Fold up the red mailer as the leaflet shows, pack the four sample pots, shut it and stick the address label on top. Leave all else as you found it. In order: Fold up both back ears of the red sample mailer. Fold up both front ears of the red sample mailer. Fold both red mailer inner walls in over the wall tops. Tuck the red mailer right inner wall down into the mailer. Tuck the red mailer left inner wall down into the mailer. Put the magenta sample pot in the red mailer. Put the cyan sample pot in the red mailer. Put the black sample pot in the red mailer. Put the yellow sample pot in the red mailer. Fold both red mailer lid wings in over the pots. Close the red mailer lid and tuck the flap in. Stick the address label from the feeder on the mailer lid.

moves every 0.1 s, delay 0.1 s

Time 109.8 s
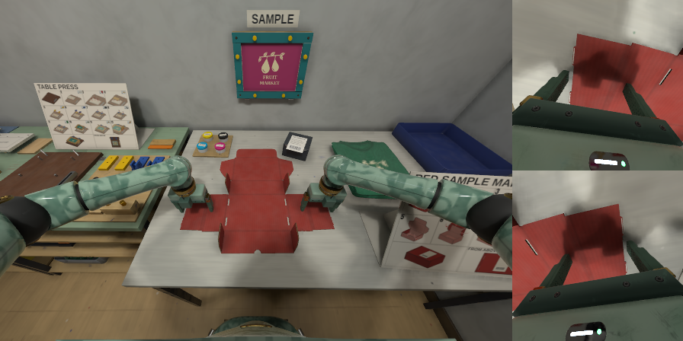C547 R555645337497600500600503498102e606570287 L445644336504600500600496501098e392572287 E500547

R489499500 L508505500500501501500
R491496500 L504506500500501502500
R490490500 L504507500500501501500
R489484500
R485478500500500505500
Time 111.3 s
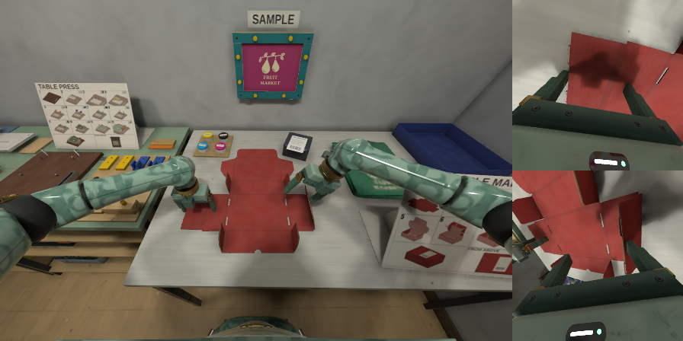C547 R531626337451587500587549498100e609570284 L447644336504600500600496500100e393572288 E500547

R484517501
R488517500
R492516500
R496509500
hold
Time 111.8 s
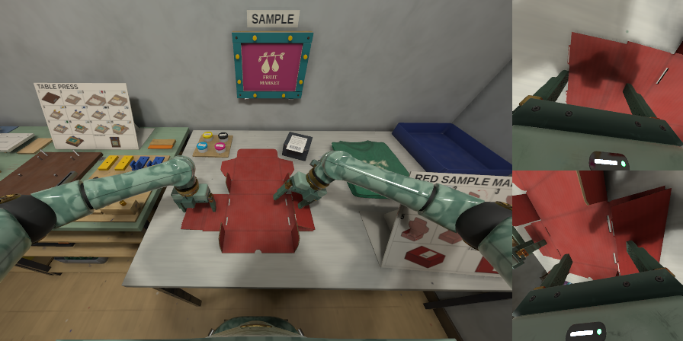C547 R527633337450587501587550499100e604575286 L447644336504600500600496500100e393572288 E500547

hold
R509496500500500491500
R520492501500500482500
R529494502500500481500
R533502501499500484500
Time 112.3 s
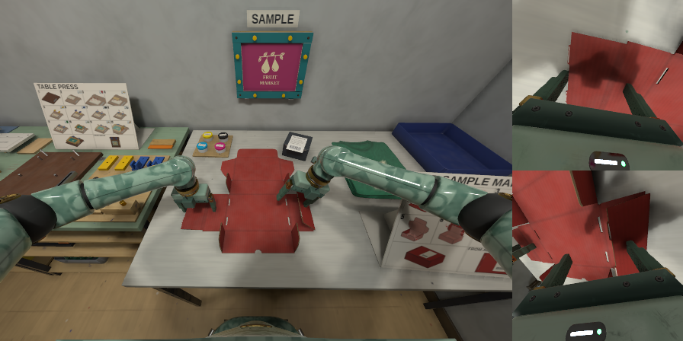C547 R536631337471596501596529498100e605569289 L447644336504600501600496500100e393572288 E500547

R526515501499500484500
R515526501500500484500
R503528500500500487500
R495523500500500490500
R492515500500500494500
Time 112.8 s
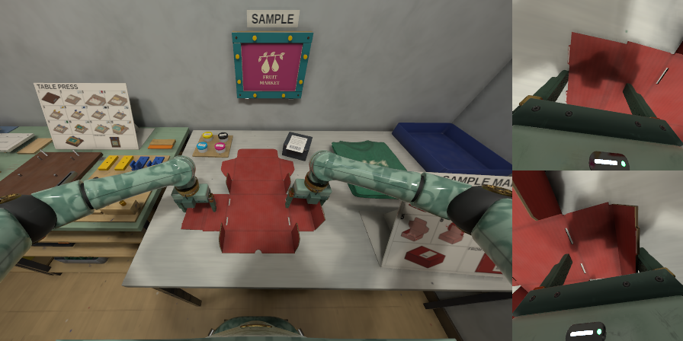C547 R540643337494600500600506498100e598571292 L447644336504600501600496500100e393572288 E500547

R491508500500500497500
R493506500500500496500
R495506501500500494500 L502506499
R496505501500500496500 L506505500499500501500
L511503501499500499500
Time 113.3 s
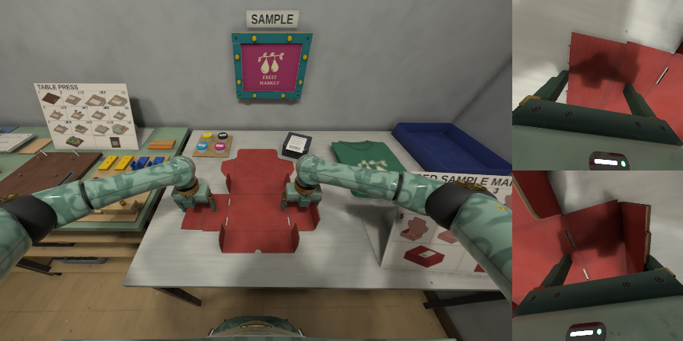C546 R538645338502600500600498498100e593571296 L447644337504600500600496500100e393572289 E500547

L511501501
L511498500500500498500
L511492500
R496506500 L512485501
L516479501500501496500
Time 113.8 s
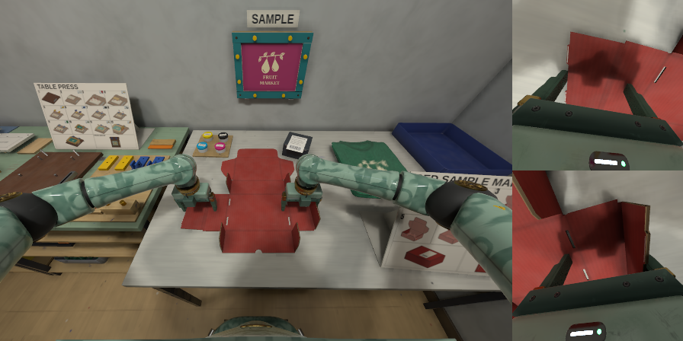C547 R539644337501600500600499498100e594571295 L448641336503600500600497501102e393570289 E500547

L520476501500501492507
L524473500500501484500
L527474500500500478500
L530479500500500474500
L527484501500500475510
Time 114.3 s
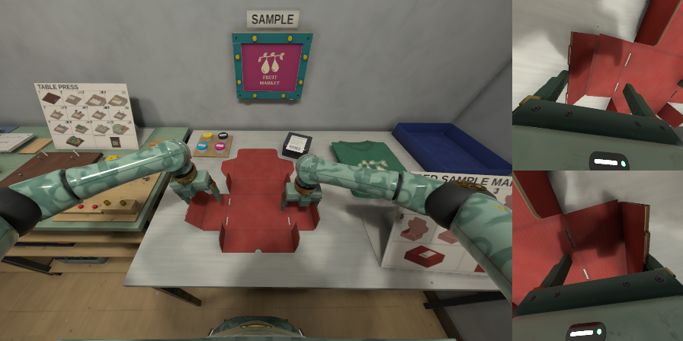C547 R538644337500600500600500498101e593571295 L458626336532595500595468500110e389567287 E500547

L524488500500501479500
L523494500500501483490
L527503500500500488500
L524510500
L520515500
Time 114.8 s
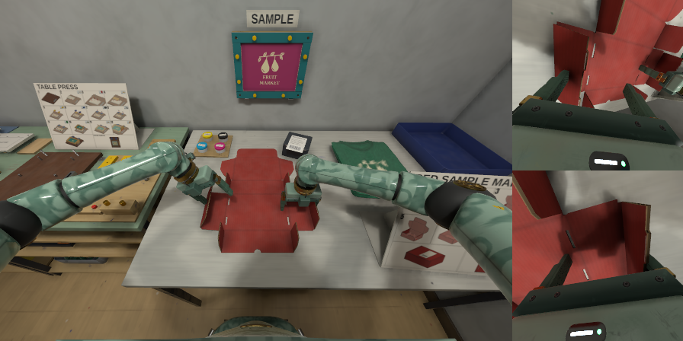C547 R538645337500600500600500498101e593571295 L469626336550587500587450500100e390573285 E500547

L516517500
L512517500
L509516500
L506510500
L501503500499500501500
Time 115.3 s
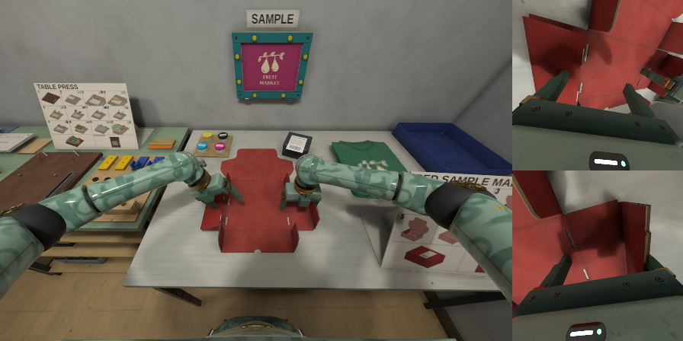C547 R538645337500600500600500498101e593571295 L475633336550587500587450500100e395577287 E500547

L493496500499500509500
L484492501500500517500
L473494501500500518500
L467501501500500516500
L473515501500500516500
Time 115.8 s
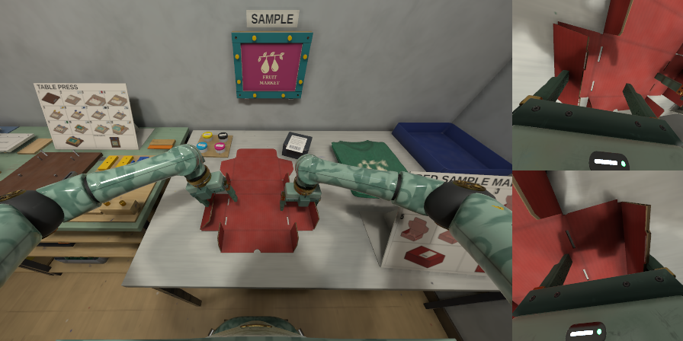C547 R537645337500600500600500498101e593571295 L465632336527596500596473500100e395570290 E500547

L484526501500500516500
L496527501500500514500
L504523500500500511500
R501503499500500501500 L508515500
R501500499500500504500 L510507500
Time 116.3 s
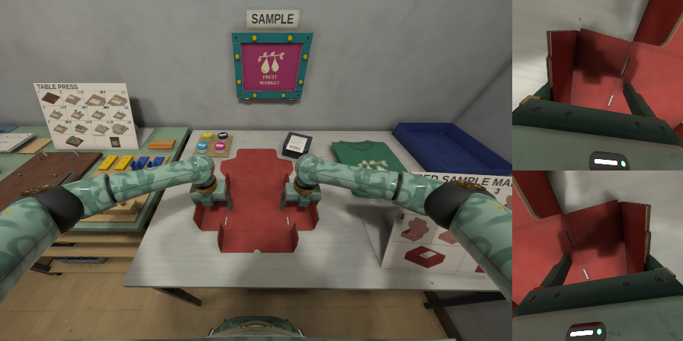C547 R538645337498600500600502498100e594572294 L464644336505600500600495500101e403573294 E500547

R497498499500500503500 L511501500
R492497499500500502500 L513499499
R489490499 L513492499
R488484499 L512486499
R489488498 L511487498500501497506
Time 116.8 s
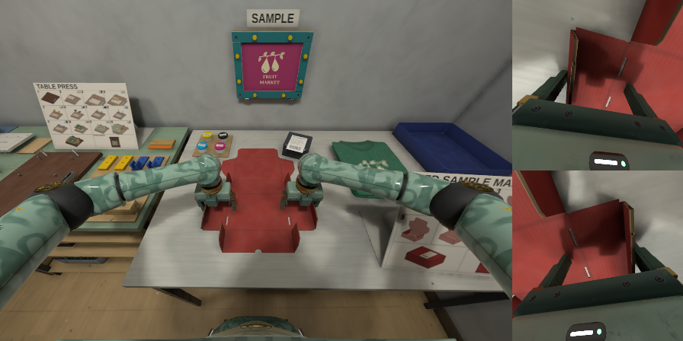C547 R538640337498600500600502498103e595570295 L465641336502600500600498500103e406572296 E500547

R490495498 L511495498500500496500
R491499498499500504507
R491500499
hold
hold
